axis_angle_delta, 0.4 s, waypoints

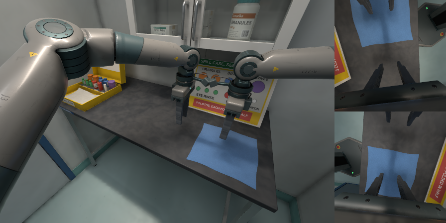R 518 -248 99, 0 0 -100, 87 -50 0, 50. L 610 -88 99, 0 0 -100, -86 51 0, 50. Base. Head -2 36. Camera 141 -7 478, 81 -3 -59, -4 -100 0

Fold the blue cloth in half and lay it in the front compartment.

right position: 0.1 0.1 0.0; rotation: -0.68 0.74 -0.02 0.1
left position: 0.1 0.1 0.0; rotation: -0.47 0.55 -0.69 0.1
base: -4.2 -6.7 0.0
